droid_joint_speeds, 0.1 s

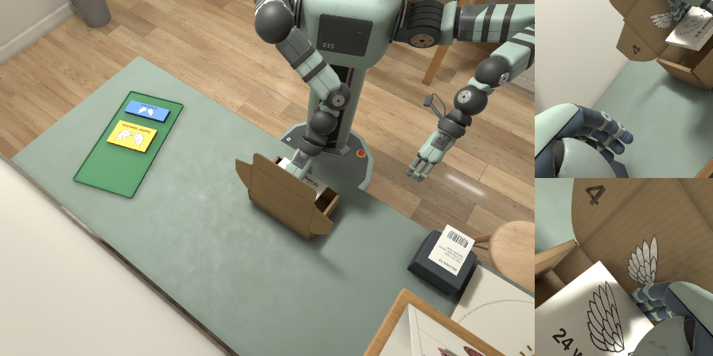R joints 123 -8 50 95 67 7 32, 540 -32 940, 10 -4 -99, 92 -39 10, 81, tips 13 -18 99, 18 95 100, 3 95 102, -10 95 100. L joints 164 71 23 131 41 3 -61, 451 261 1016, 14 -8 -99, -90 41 -16, 44, tips 13 -11 105, 18 -68 105, 3 -68 105, -10 -68 102. Torso joints 719. Base. Camera 1027 35 1878, -46 -15 -88, -25 97 -3

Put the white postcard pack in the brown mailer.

[-0.21, 0.01, -0.12, -0.15, -0.17, 0.08, -0.08, 0.00, 0.000, 0.000, 0.000, 0.000, 0.000, 0.000, 0.000, 0.000, 0.000, 0.000, 0.000, 0.000, 0.02, 0.01, 0.00, 0.01, 0.01, 0.00, 0.00, 0.45, 0.000, 0.000, 0.000, 0.000, 0.000, 0.000, 0.000, 0.000, 0.000, 0.000, 0.000, 0.000, 0.000, 0.000, 0.000, 0.00]
